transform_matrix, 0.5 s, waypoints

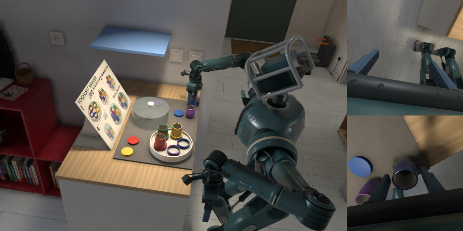R 373 -422 66, 0 0 -100, -35 -94 -1, 67. L 273 396 177, 0 0 -100, 0 -100 0, 110. Base. Camera 369 1082 1065, 6 -80 -60, -99 -13 7
right matrix: 0.938 -0.345 0.004 0.373 -0.345 -0.938 0.004 -0.422 0.003 -0.005 -1.000 0.066; gripper: 0.067
left matrix: 1.000 0.000 0.000 0.273 0.000 -1.000 0.000 0.396 0.000 0.000 -1.000 0.177; gripper: 0.110
base: 0.000 0.000 0.000

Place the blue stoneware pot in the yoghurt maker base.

right matrix: 0.937 -0.349 0.015 0.373 -0.349 -0.937 0.000 -0.422 0.014 -0.005 -1.000 0.062; gripper: 0.037
